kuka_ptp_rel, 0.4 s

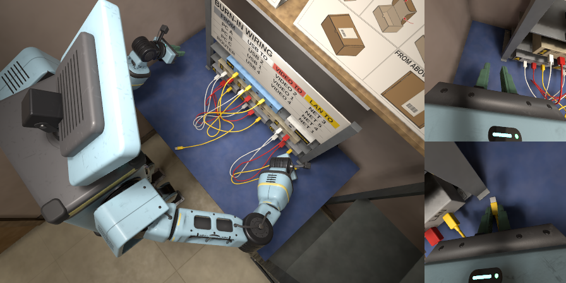R joints 77 52 -96 73 49 -47 70, 574 -459 17, 44 -23 -87, -45 -89 1, 13. L joints 26 2 -3 122 0 -90 3, 513 244 185, 72 0 -70, -1 -100 -1, 24. Torso joints 503. Base. Camera 161 -379 1166, 19 21 -96, 76 -65 0

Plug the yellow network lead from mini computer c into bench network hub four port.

R: PTP_REL {A1 5.76, A2 10.39, A3 0.58, A4 17.33, A5 0.79, A6 -7.97, A7 1.26}
R: GRIP(0.0)
L: PTP_REL {A1 -0.07, A2 0.01, A3 0.02, A4 -0.08, A5 0.03, A6 0.08, A7 -0.01}
